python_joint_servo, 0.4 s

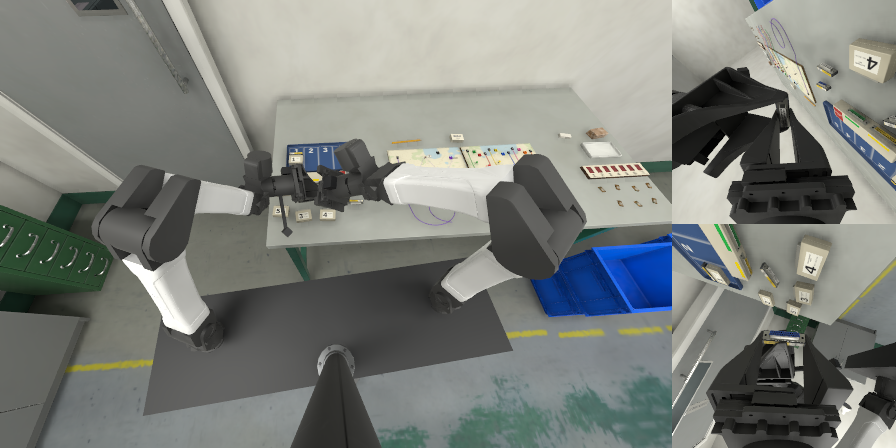R joints 35 4 125 5 71 -42, 388 -38 143, 37 66 -66, -92 21 -32, 54. L joints 26 26 124 -36 38 45, 392 -28 142, 17 -95 -26, 38 30 -88, 15. Camera 16 -9 706, 44 -6 -89, -14 -99 0
right.servo_j([0.609, 0.064, 2.185, 0.087, 1.242, -0.739])
right.gripper.move(0.054)
left.servo_j([0.445, 0.462, 2.157, -0.623, 0.669, 0.792])
left.gripper.move(0.015)

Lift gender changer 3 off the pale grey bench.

right.servo_j([0.611, 0.058, 2.182, 0.097, 1.245, -0.736])
right.gripper.move(0.075)
left.gripper.move(0.005)
